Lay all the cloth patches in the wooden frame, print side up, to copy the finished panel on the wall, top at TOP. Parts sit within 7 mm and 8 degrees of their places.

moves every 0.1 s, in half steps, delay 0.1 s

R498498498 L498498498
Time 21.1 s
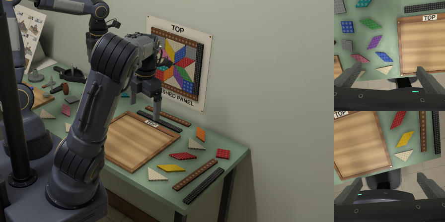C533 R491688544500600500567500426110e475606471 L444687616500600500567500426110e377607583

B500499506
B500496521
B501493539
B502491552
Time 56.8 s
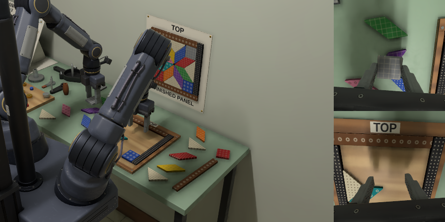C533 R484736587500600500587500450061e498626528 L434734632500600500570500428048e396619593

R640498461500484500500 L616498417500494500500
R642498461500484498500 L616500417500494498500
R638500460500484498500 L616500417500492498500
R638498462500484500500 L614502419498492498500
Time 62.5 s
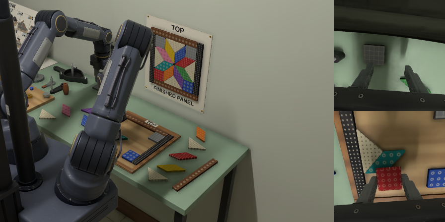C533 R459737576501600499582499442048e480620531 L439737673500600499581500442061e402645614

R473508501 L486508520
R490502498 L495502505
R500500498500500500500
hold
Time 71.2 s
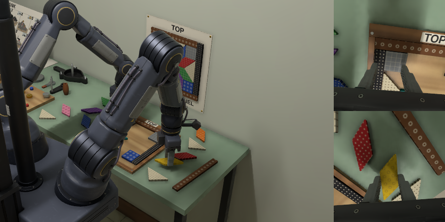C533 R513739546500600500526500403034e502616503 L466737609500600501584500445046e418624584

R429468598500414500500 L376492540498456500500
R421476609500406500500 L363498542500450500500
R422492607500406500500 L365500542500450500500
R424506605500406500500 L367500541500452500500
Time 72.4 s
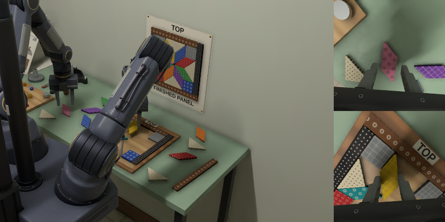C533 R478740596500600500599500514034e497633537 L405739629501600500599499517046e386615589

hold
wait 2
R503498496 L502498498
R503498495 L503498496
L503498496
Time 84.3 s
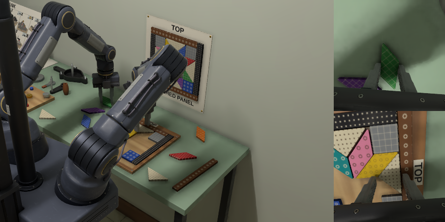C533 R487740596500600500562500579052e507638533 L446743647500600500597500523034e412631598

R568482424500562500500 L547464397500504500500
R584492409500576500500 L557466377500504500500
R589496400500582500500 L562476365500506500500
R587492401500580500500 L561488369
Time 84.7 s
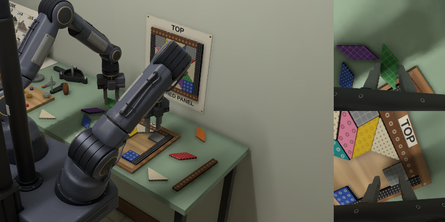C533 R500736582500600500588500547036e510630520 L455735627500600500598500521034e415623586

R589484402500582500500 L559498367498504500500
R587476403500582500500e500472420 L559504367498504500500
R589470400500584500500 L562510365498506500500
R587470401498582500500 L559516369500506500500
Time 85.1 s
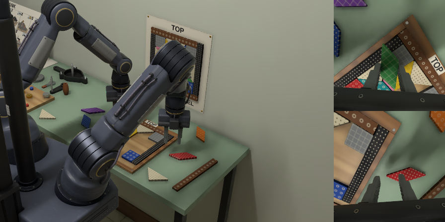C533 R519733562500600501600500491036e511623503 L467734600500600500598500518034e421619572

R581472410498574500500 L553520378500504500500
R571476420498566500500 L548520391500504500500
R553480439500546500500 L536518420
R535486460500524500500 L523516447
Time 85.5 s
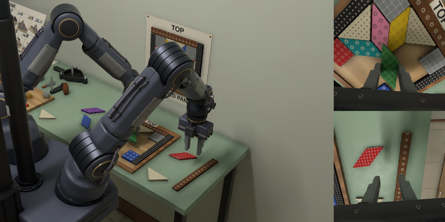C533 R534728545500600500584500445036e508618490 L478738578500600500599500515034e430621558

R514494482 L509510477
R503498495498502500500
hold
hold
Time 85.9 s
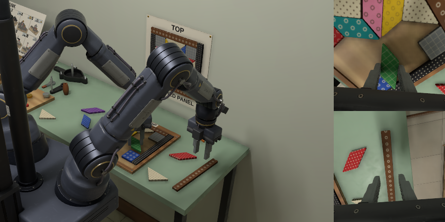C533 R541726538500600500574500432036e507617488 L483741568500600500599500514034e433623554

L496498499
hold
R496498501
hold
R496498501
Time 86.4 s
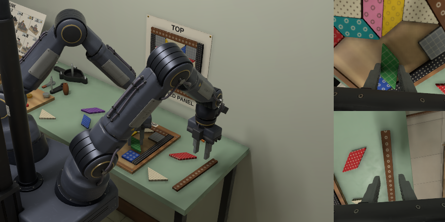C533 R541726538500600499573500432036e507618488 L482741568500600500599500514034e433623554

hold
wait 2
R488538489 L498504500
R479578482502500498500 L498510500
R483590484 L498516498
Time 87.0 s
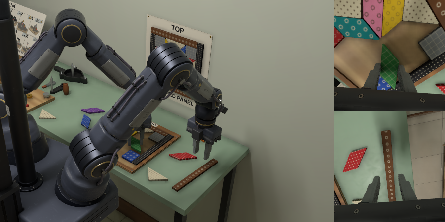C533 R540729538500600500574500432036e508618489 L482741568500600500599500514034e433623554

R493572495 L496518497
R496546499 L496512497
R496524499 L496504499500500498510
R496508499 L496498497500500498506
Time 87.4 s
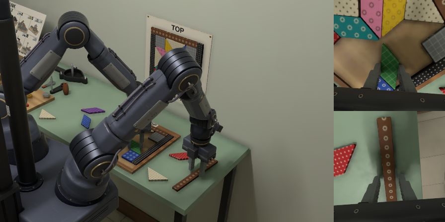C533 R538745536500600500574500432036e514624494 L482744568500600500599500514034e435625555

hold
hold
R498498500500500500483
hold
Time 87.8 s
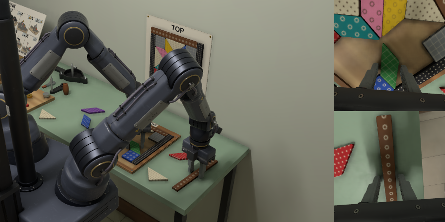C533 R538746536500600500574500432036e515624495 L482744568500600500599500514044e434624554

hold
hold
hold
hold
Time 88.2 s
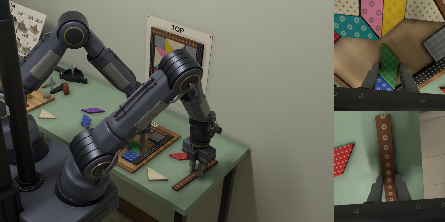C533 R538746536500600500574500432023e515624495 L482744568500600500599500514040e434624554

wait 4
L498500502
hold
hold
hold
R494480501500498500500 L493480503
R485464503500494500500 L488464508500502500507
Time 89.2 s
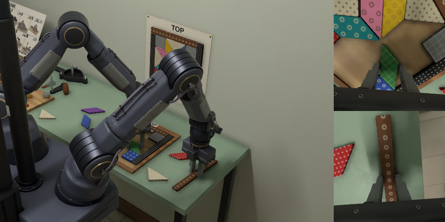C533 R538746536500600500574500432023e515624495 L482744568500600500599500514040e434624555

R459458510500478500500 L472458519
R431462519498458500500 L452466535500504500500
R401464527498438500500 L430478553500506500500
R379466533500424500500 L418488565500506500500
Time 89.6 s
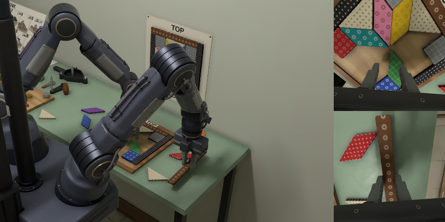C533 R528738538500600500586500449023e510620492 L475737573501600500599499512046e428619557

R369476535500418500500 L411496568500506502500
R369486535500416500500e488494518 L411498568500506500500
R369496535500416502500 L409500569500508500500
R369504535500418502500 L411498568500508500500
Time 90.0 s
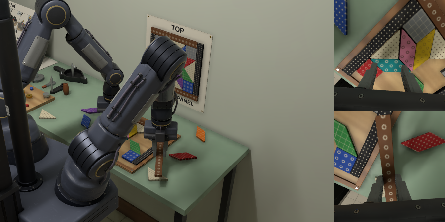C533 R502734546501600500600499505023e504616494 L458736587501600500600499508047e417615566

R367512535500418502500 L411498568500508502500
R371516533500418500500 L413500566500506500500
R382520531502424500500 L418504561500506500500
R394520528502434502500 L428508555502506500500
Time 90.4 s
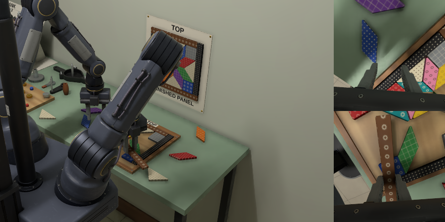C533 R476736553501600500580500560023e502618507 L440736601501600499600499502047e405612575

R421520519500456502500 L445512540
R449516512500478500500 L466514526
R476508505502492500500 L484508511
R492502500
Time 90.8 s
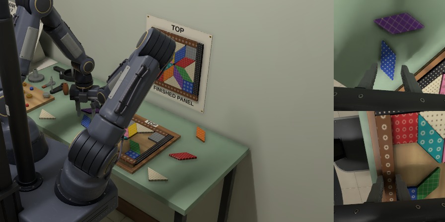C533 R462740556500600500561500579023e498622521 L430738609501600500600499500047e399613581

hold
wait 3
L500500498
R502500498
hold
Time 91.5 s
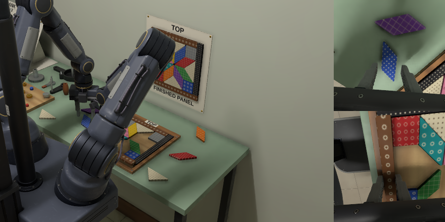C533 R461740557500600500560500580023e498622522 L430739609500600500600500500047e399613581

L500498498
hold
hold
R498504498 L498518498
R498510498 L496536497
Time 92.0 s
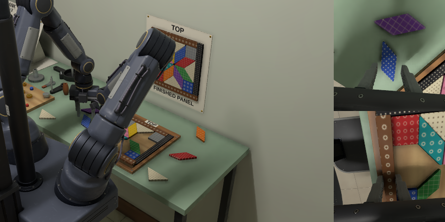C533 R461741557500600500560500580023e498622522 L430739609500600500600500500047e400613581

R498516500 L496536497
R498518500498500500500 L498520498
R498512498 L498508498500500500500
hold
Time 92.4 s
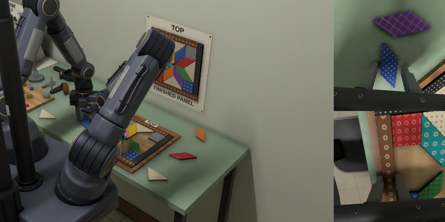C533 R461744557500600500560500580023e497624525 L430745609500600500600500500047e404616585

hold
hold
L500500500500500500483
hold
hold
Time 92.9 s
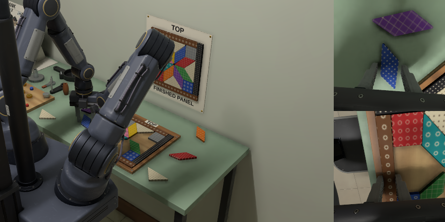C533 R461744557500600500560500580023e497624525 L429746609500600500600500500047e404617585

hold
hold
hold
hold
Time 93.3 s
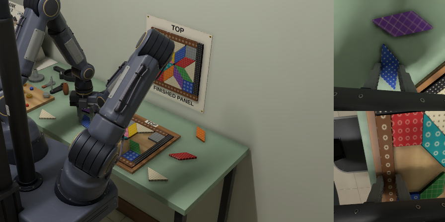C533 R461744557500600500560500580023e497624525 L429746609500600500600500500034e404617585

L498498498500500500495
hold
hold
hold
R500500498500500500510 L500498498
R500500498500500500506
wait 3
R498498500
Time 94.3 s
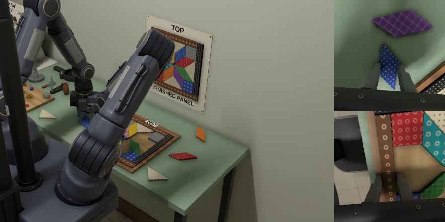C533 R461744557500600500560500580029e497624525 L430746609500600500600500500034e404617585

hold
hold
hold
R503482496 L505482497500502500500
R510466492500500500530 L514464493500510500500
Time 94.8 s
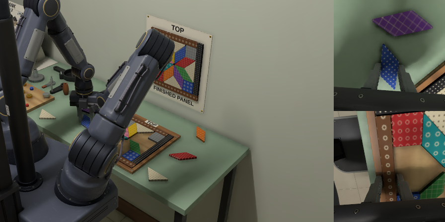C533 R461744557500600500560500580029e497624525 L430746609500600500600500500034e404617585

R531458478 L542458482500532500500
R553464462500502500500 L578462469500556500500
R576478444 L613466457500582500500
R593490433500504500500 L637468448500600500500
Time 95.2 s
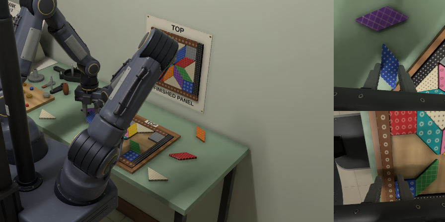C533 R467737553500600500560500580036e500619514 L438738606500600500598500479034e403614581

R602498429 L648488442500608500500
R600500430500504500500 L648508442500608500500
R593504433 L637520448500602498500
R581508443500502498500 L619520454500588498500
